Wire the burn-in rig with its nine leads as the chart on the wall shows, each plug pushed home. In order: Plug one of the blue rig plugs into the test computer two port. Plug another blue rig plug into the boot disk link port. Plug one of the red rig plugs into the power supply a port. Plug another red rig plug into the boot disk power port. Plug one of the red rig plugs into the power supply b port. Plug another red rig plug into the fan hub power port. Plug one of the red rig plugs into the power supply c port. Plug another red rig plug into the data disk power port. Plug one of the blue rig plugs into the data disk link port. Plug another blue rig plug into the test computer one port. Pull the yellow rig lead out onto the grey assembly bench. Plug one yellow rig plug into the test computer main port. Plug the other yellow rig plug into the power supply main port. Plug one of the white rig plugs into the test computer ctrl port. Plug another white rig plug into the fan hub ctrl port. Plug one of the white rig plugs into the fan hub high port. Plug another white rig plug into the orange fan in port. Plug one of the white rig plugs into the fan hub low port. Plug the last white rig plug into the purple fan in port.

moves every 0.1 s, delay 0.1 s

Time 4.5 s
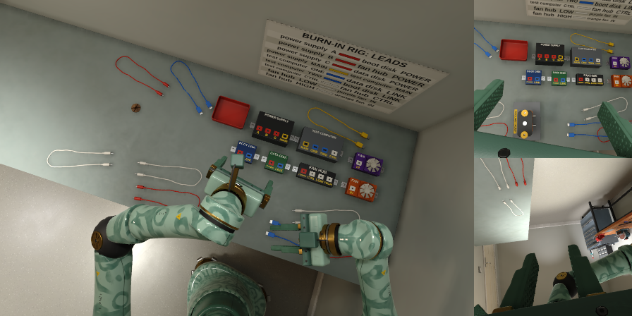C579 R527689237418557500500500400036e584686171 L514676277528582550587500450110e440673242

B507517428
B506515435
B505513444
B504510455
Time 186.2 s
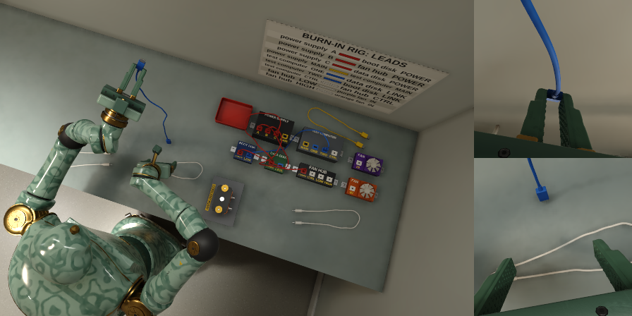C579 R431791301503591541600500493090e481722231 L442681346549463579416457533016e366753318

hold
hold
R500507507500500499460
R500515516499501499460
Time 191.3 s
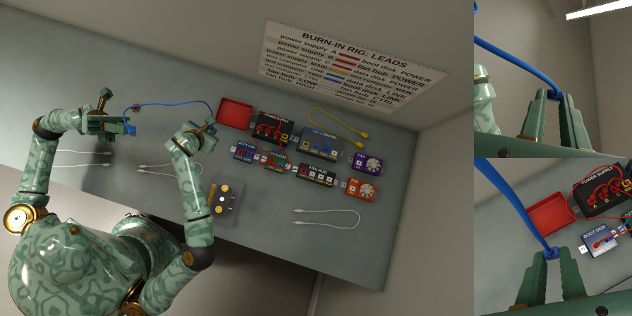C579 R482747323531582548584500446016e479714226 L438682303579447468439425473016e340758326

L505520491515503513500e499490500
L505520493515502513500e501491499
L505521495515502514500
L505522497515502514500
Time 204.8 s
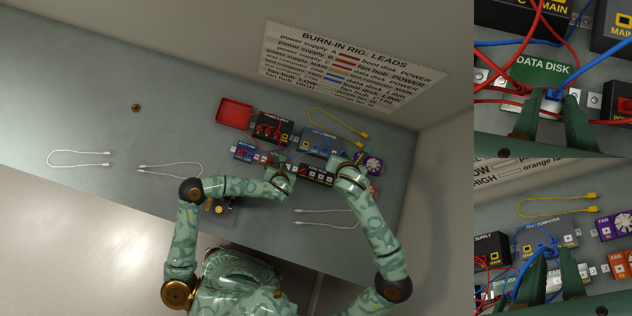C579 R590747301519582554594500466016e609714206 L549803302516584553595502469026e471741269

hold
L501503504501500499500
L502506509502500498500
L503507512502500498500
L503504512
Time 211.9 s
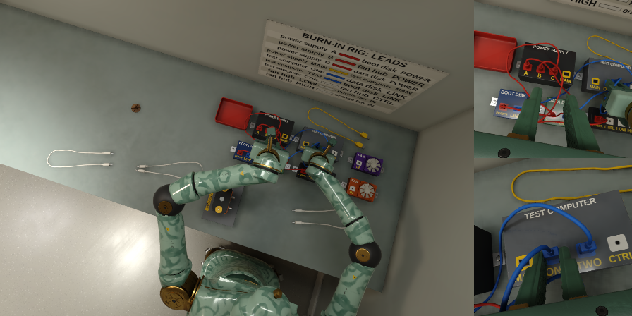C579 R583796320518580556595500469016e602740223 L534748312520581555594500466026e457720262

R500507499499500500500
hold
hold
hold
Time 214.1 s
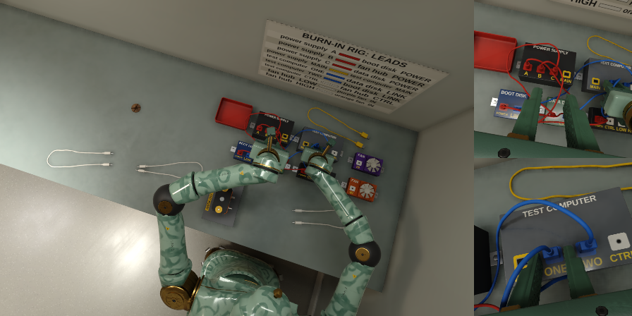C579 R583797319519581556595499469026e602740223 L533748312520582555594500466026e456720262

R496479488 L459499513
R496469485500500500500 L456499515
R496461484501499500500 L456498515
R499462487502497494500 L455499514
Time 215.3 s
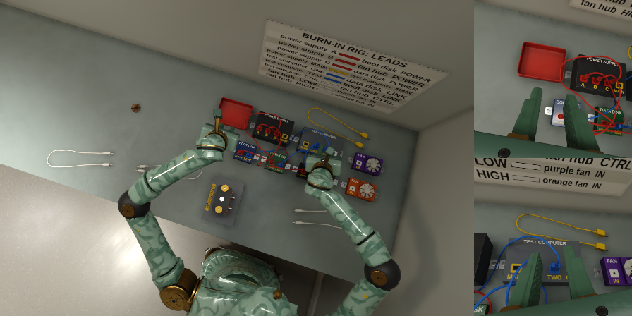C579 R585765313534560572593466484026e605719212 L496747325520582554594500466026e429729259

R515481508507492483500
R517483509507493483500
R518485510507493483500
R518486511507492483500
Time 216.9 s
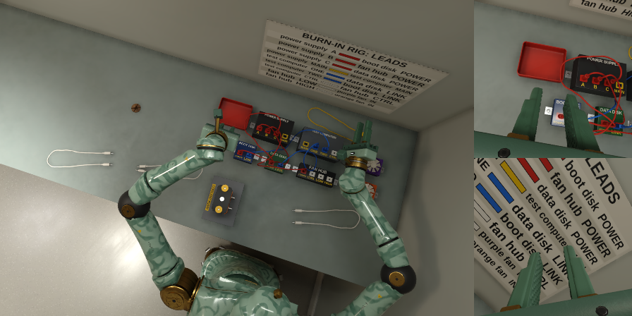C579 R610743329524499597538408489026e621730208 L497747324519582554594500466026e429728259

R501500500500500500500
hold
B500500501
R499499499 B499499508
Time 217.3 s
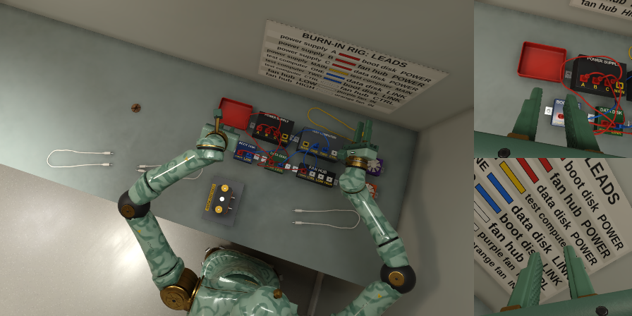C579 R610743329524499597538408489026e621730208 L497747325519582554594500466026e429728259

B498498520
B497497535
B496496548
B495495559
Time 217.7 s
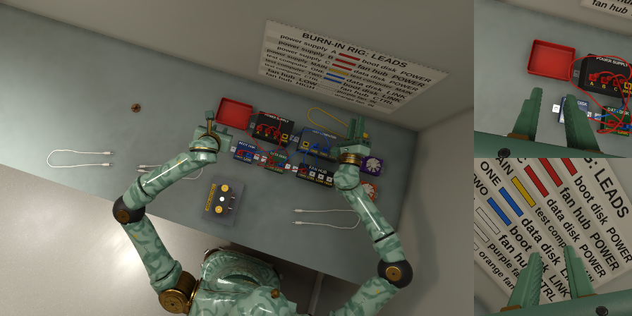C579 R601743333519499598538408491026e618730213 L488747323516582555596500472026e424728254

B495494568
B495493574
B494492577
B494492577
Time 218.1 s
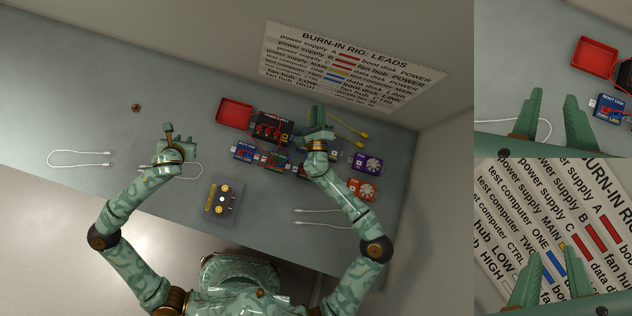C579 R566743345500499600539408499026e605730230 L456747313506582557600500490026e407728234

B494493574
B495494567
B495495558
B496496546
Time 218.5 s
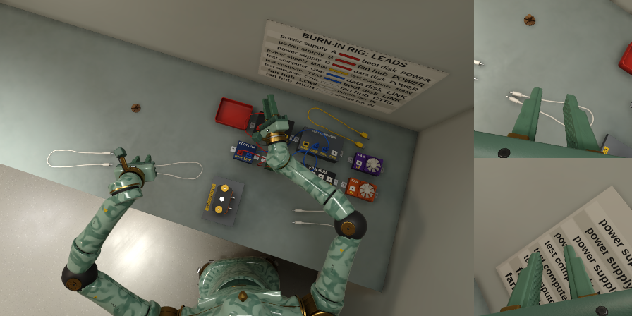C579 R524743350479499598539408507026e587730246 L424747296494582557599500511026e393728207

B497497533
B499498518
hold
hold
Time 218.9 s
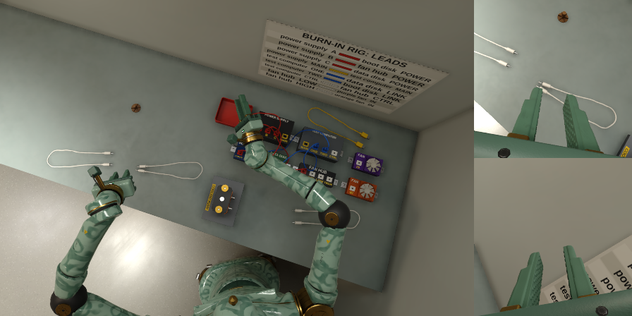C579 R504743349469499595538408511026e578730252 L410747285488582556598499521026e388728193

hold
hold
hold
hold
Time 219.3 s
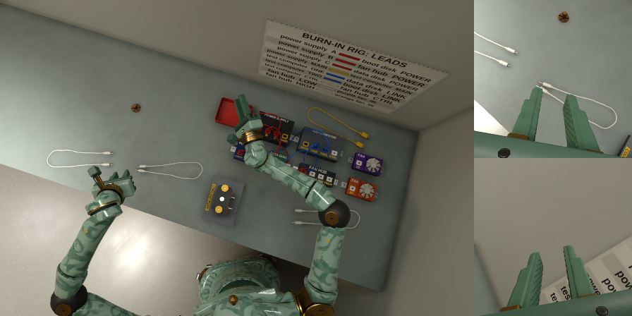C579 R504743349469499595538408511026e578730252 L410747285488582556598500521026e388728194

hold
R500498499501499499500
R500496500502498498500
R500493501503495496500e506503501
R499489501505493494500e510505501
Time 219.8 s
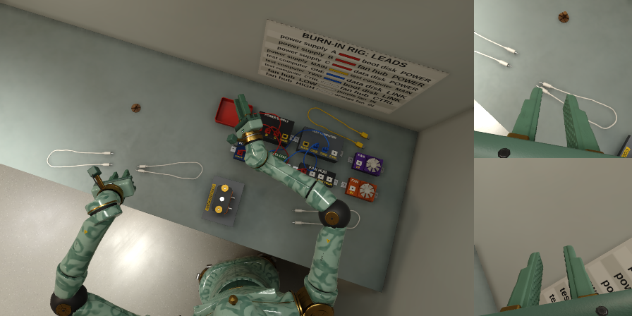C579 R504742349468498595536407510026e578730252 L410747285488582556598500521026e388728194

R500486501507490491500e513507500 Le500500500
R503484501509488488500e517509499
R507482500511487485500e520509498
R511485498513487482500e521512499
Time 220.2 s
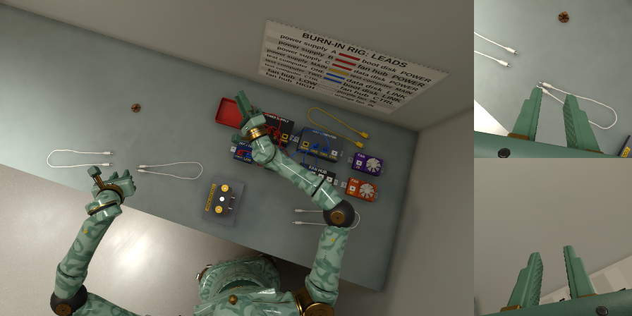C579 R504737350455494589523403505026e583733252 L410747285488582556598500521026e388728194

R517487498516487478500e524513497
R524493498517487474500e526515496
R534498498517489470500
R542508498517490466500
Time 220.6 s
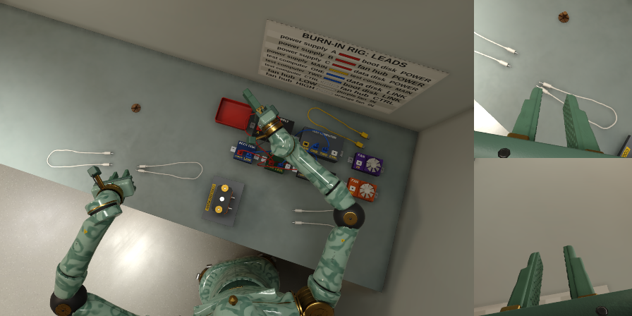C579 R511732349438492578494401485026e593737251 L410747285488582556598500521026e388728194

R552514498516491464500
R562524498513493462500
R571531498510495461500e528512486
R580537496507496460500e527514486
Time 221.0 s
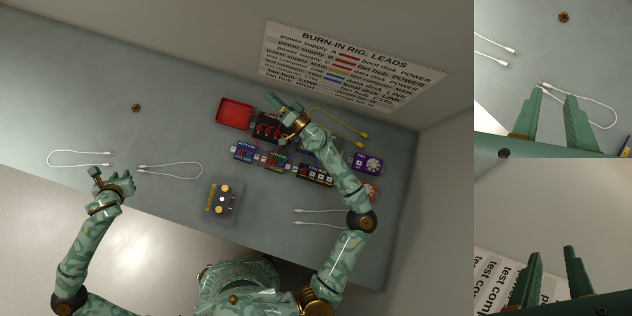C579 R532738349430510570451422462026e605743247 L410747285488582556598500521026e388728194

R588541494503498461500e526514485
R593541489499499463500e524511484
R594541483495500466500e523509483
R593538478492501470500e521508482
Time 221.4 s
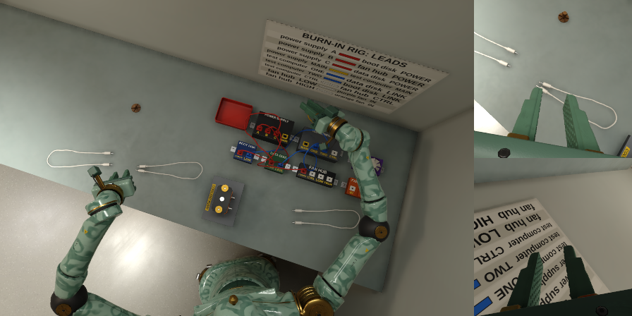C579 R568754347441542570419461455026e616749240 L411747285488582556598500521026e388728194

R588534474490502474500e518507484
R580528471488502478500e514505485
R569523470488503482500e512504486
R557519471489503486500e510505490
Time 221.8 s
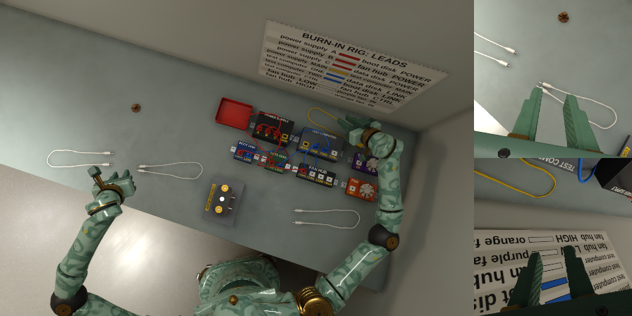C579 R608770336466571562409491461026e625753231 L411747285488582556598500521026e388728194

R545514475491502489500
R533510480493502493500
R520505487495501496500
R509502494497501498500
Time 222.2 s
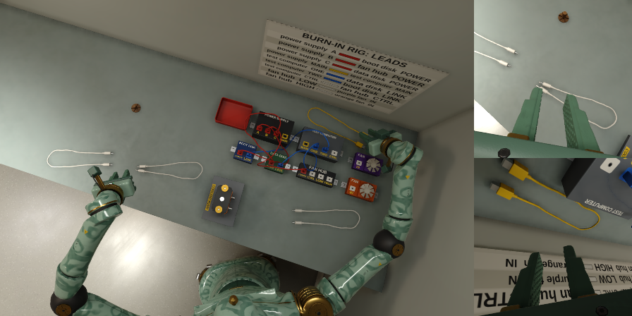C579 R625775328478580555407499464026e628753228 L411747285488582556598500521026e388728194

hold
hold
hold
R499503499
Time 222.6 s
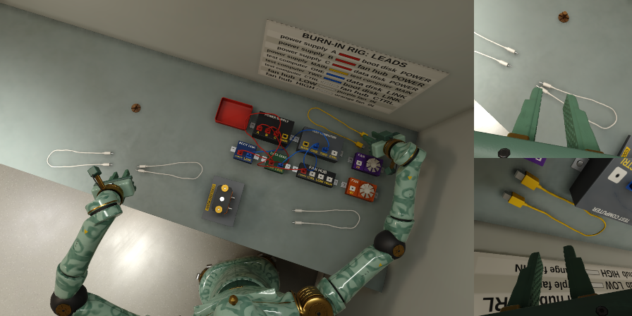C579 R627776326480582553406500465026e628753228 L410747285488582556598500521026e388728194

R499519499
R500536499
R500546500
R500544499501499499500
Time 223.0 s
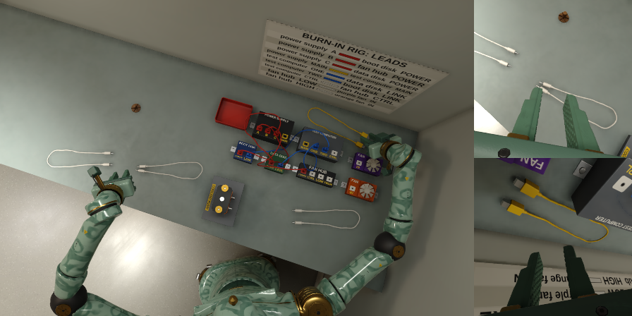C579 R627783326480582553406500465026e630756226 L410747285488582556598500521026e388728194

R500528499
R500509499500500500500
R500500499
hold
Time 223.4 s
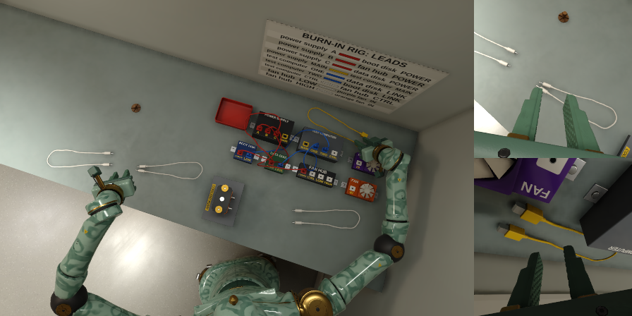C579 R627796326480582554407500464026e631760225 L411747285488582556598500521026e388728194

R499501500
R498508504
R496517509
R495524511
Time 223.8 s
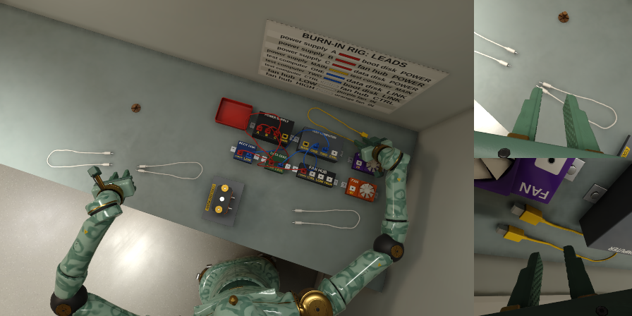C579 R626797327480582553407500465026e630761225 L411747285488582556598500521026e388728194

R495527509
R497524505
R499519502
R500514501
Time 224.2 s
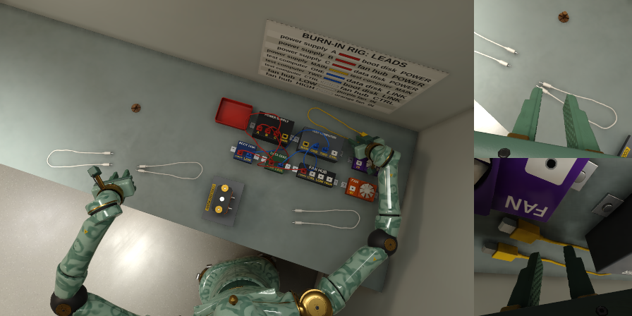C579 R625808331480582553407500464026e628764229 L410747285488582556598500521026e388728194

R500510500
hold
hold
R500502499500500500500
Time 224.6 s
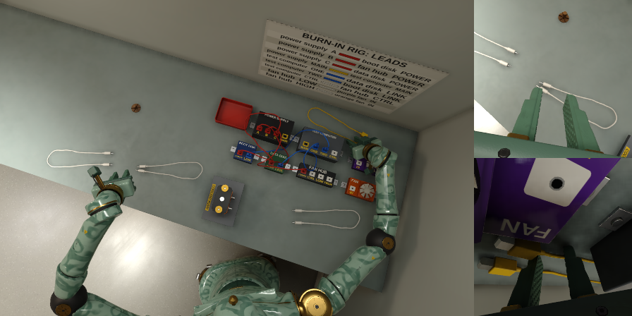C579 R624812331480582554407500465025e627766229 L410747285488582556598500521026e388728194

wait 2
R500501499
R500501499499500500474
R500500499
hold
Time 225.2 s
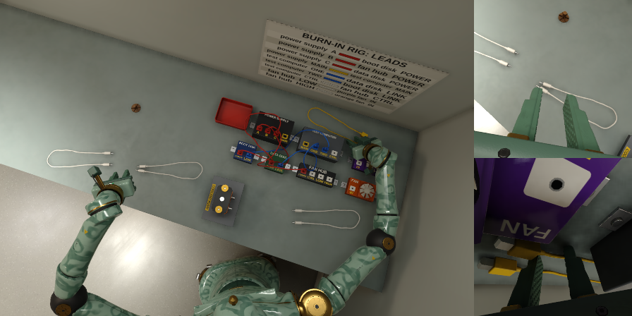C579 R624812331480582554406500465026e627766229 L410747285488582556598500521026e388728194

hold
hold
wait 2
R500496499
R501491499
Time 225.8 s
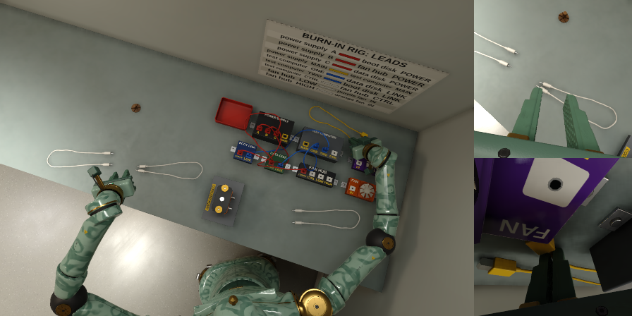C579 R624812331479582554407500464002e627766229 L410747285488582556598500521026e388728194

R500483499501500500500
R500475499
R501464498501500500500
R500454498502500501500
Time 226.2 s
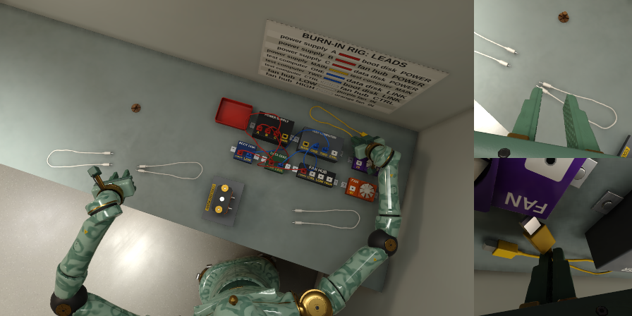C579 R625804331480581554406500465002e628764228 L411747285488582556598500521026e388728194

R501446498503501501500
R501443498505502502500
R501441498508503503500
R501440498510504504500
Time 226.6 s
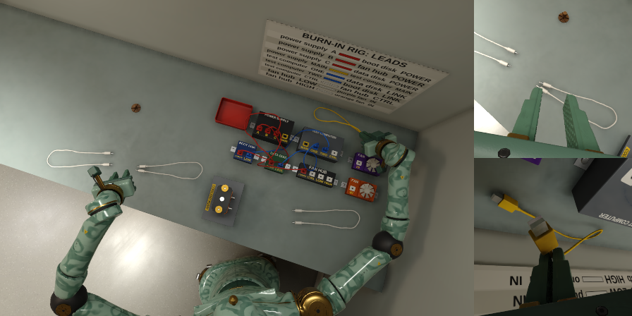C579 R625782330479578559406500466002e629758227 L410747285488582556598500521026e388728194

R501439498511505504500
R501439498512505504500
R501439497513505503500
R502439497514505503500
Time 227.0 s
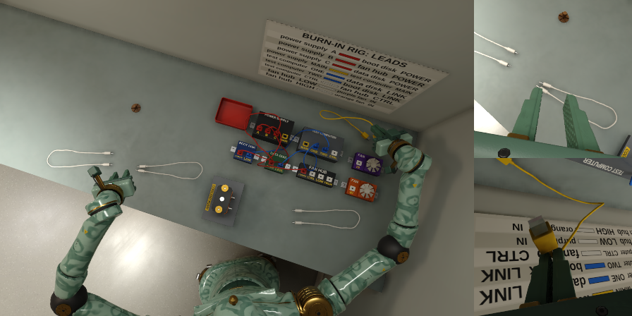C579 R626757329480566572404500473002e631753224 L410747285488582556598500521026e388728194

R502439497514505503500
R503439497514504503500
R504439496516503503500
R506439496517503503500
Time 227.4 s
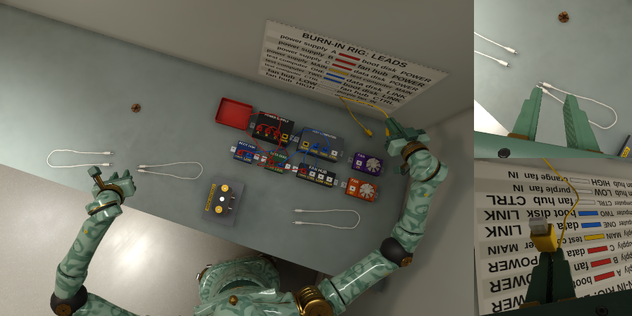C579 R627732328482550585402500479002e631749223 L410747285488582556598500521026e388728194

R508438495518503503500
R508438494518503503500
R508438493518503503500
R507438493517503503500
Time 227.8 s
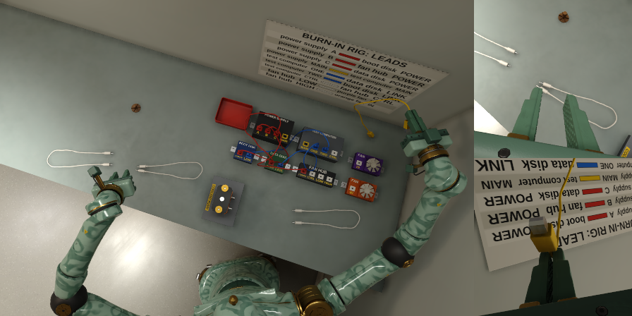C579 R630707326484527595401501483002e630745223 L410747285488582556598500521026e388728194

R505439493513502502500
R501440491510501502500
R496443485507500501500
R493447479506499501500
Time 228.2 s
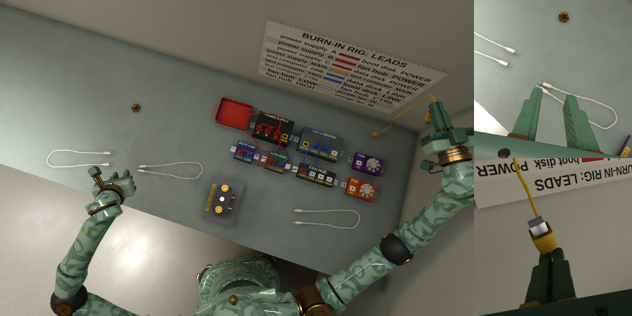C579 R631682322485509598401500485002e625736226 L411747285488582556598500521026e388728194

R493457477
R495469480502499500500
R497484488
hold
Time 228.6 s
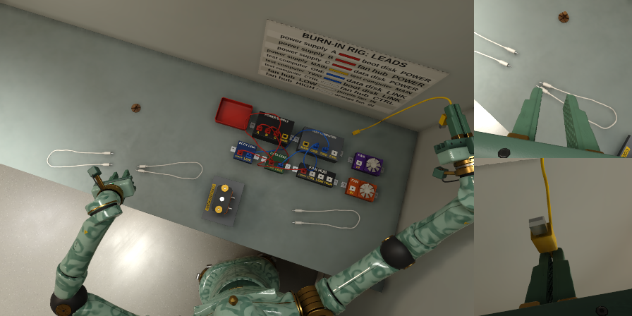C579 R629666314483505598401500483002e621726226 L410747285488582556598500521026e388728194

hold
hold
hold
hold
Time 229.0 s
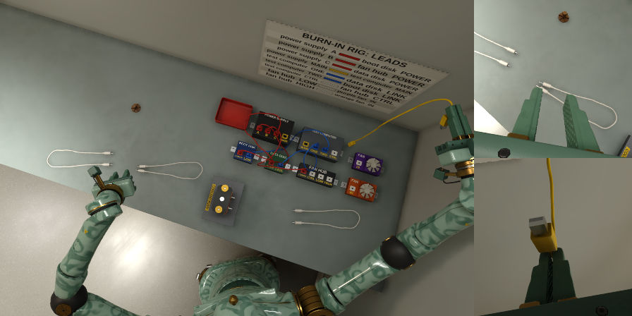C579 R628666313483505598401500483002e621725225 L411747285488582556598500521026e388728194

hold
hold
hold
hold
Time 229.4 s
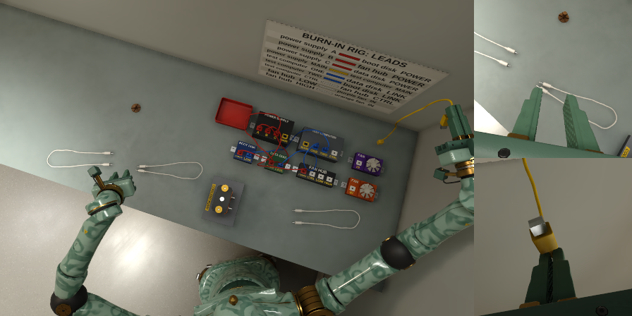C579 R628666313483505598401500483002e621725225 L411747285488582556598500521026e388728194

hold
hold
hold
hold
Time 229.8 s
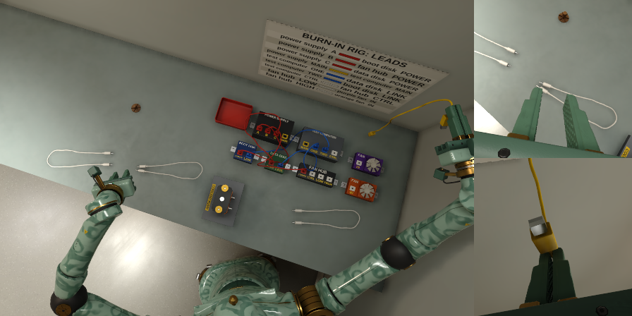C579 R628666313483505598401500483002e621725225 L411747285488582556598500521026e388728194

hold
hold
hold
hold
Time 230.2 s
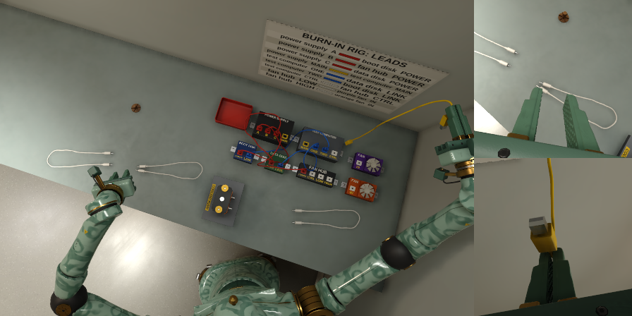C579 R628666313483505598401500483002e621725225 L411747285488582556598500521026e388728194

hold
hold
hold
hold
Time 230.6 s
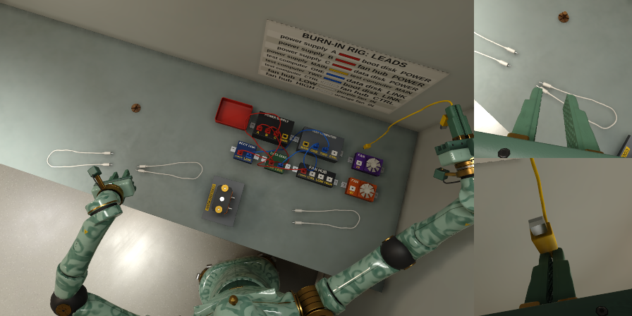C579 R628666313483505598401500483002e621725225 L411747285488582556598500521026e388728194

hold
hold
hold
hold
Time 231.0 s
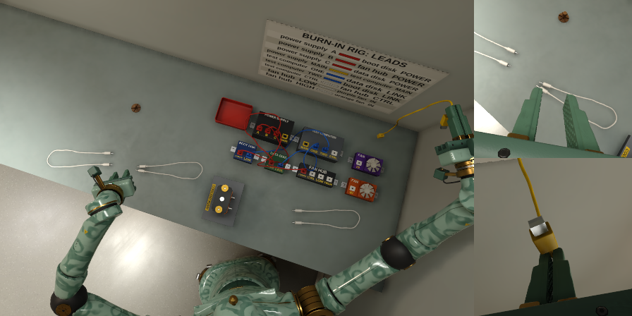C579 R628666313483505598401500483002e621725225 L411747285488582556598500521026e388728194

hold
hold
hold
hold
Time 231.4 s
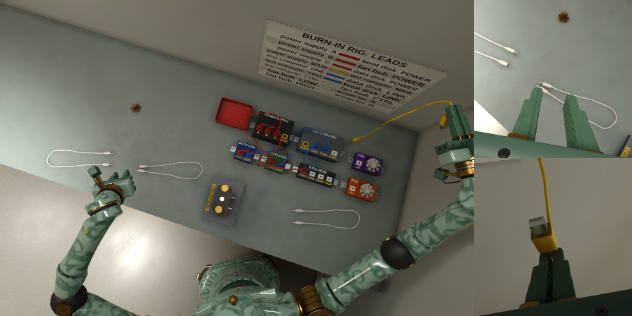C579 R628666313483505598401500483002e621725225 L411747285488582556598500521026e388728194

hold
hold
hold
hold
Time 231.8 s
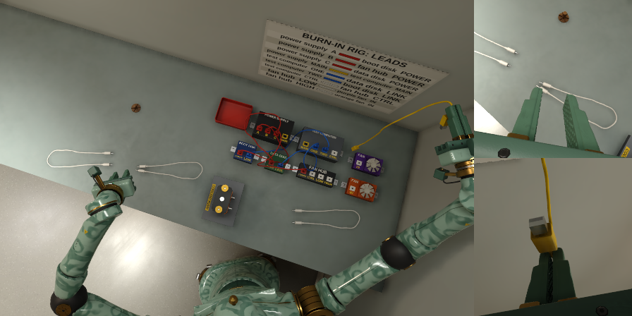C579 R628666313483505598401500483002e621725225 L411747285488582556598500521026e388728194

hold
hold
hold
hold
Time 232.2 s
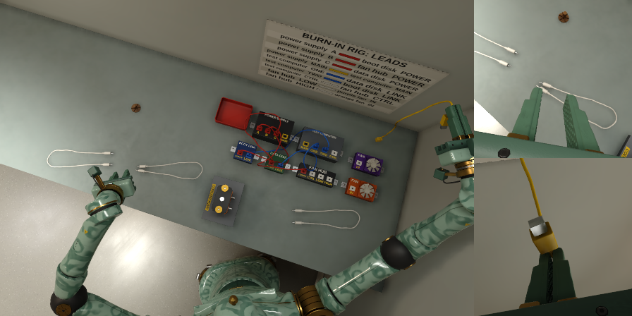C579 R628666313483505598401500483002e621725225 L411747285488582556598500521026e388728194

hold
hold
hold
hold
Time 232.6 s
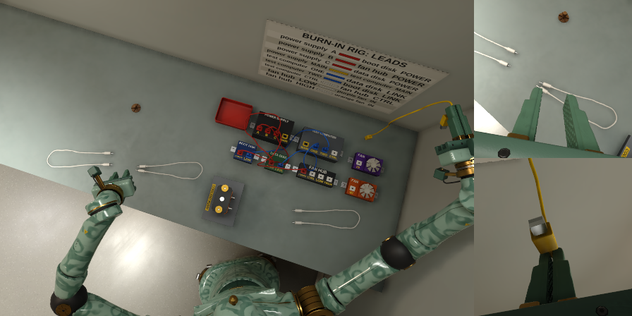C579 R628666313483505598401500483002e621725225 L411747285488582556598500521026e388728194

hold
hold
hold
hold
